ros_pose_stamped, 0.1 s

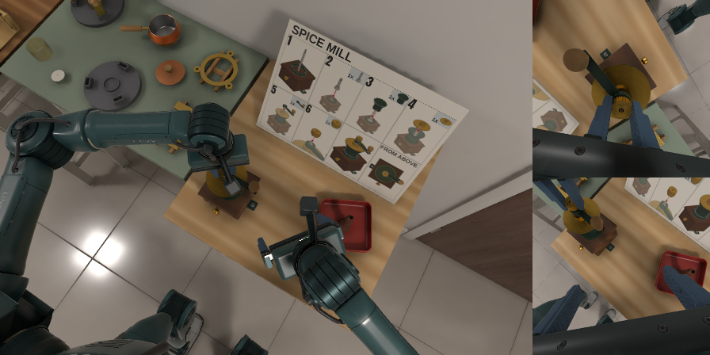R 434 -82 234, 30 40 -87, 80 -60 1, 110. L 486 112 176, 0 0 -100, -64 76 0, 25. Base. Camera 304 -106 927, 27 17 -95, 52 -86 0
right_pose: {position: {x: 0.4341, y: -0.0819, z: 0.2341}, orientation: {x: -0.863, y: -0.435, z: -0.231, w: 0.113}}
right_gripper: {position: 0.1098}
left_pose: {position: {x: 0.4857, y: 0.1116, z: 0.1758}, orientation: {x: 0.343, y: -0.939, z: 0.000, w: 0.001}}
left_gripper: {position: 0.0247}
base: {forward: 0.0000, left: 0.0000, turn_left: 0.000}

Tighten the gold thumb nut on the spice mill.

right_pose: {position: {x: 0.4341, y: -0.0824, z: 0.2340}, orientation: {x: -0.863, y: -0.435, z: -0.232, w: 0.113}}
left_pose: {position: {x: 0.4852, y: 0.1104, z: 0.1758}, orientation: {x: 0.145, y: -0.989, z: 0.003, w: 0.000}}
left_gripper: {position: 0.0153}
base: {forward: -0.0001, left: 0.0000, turn_left: 0.000}
